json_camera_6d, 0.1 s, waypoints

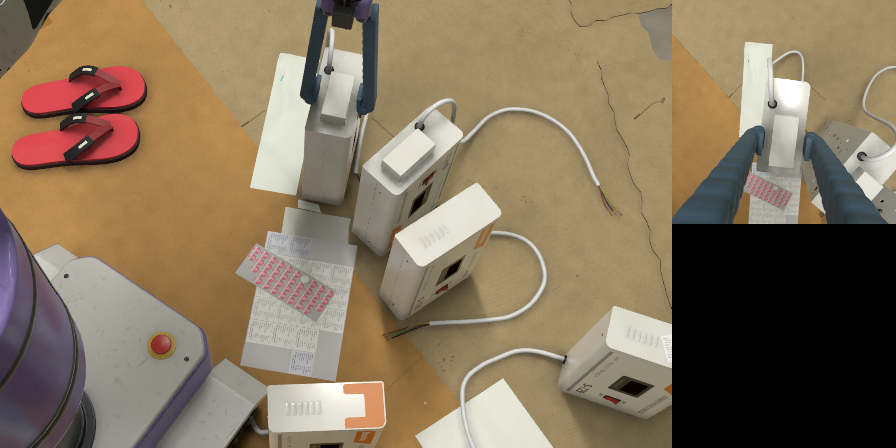R 5 -235 1647, -5 41 91, 98 20 -4, 72. Camera 1718, 5 -41 -91
{"arm": {"position": [0.005, -0.235, 1.647], "rotation": [0.200, -0.891, 0.408, 0.978, 0.203, -0.036], "gripper": 0.072}}

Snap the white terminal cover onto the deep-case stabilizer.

{"arm": {"position": [0.005, -0.244, 1.629], "rotation": [0.191, -0.891, 0.413, 0.980, 0.196, -0.031], "gripper": 0.072}}
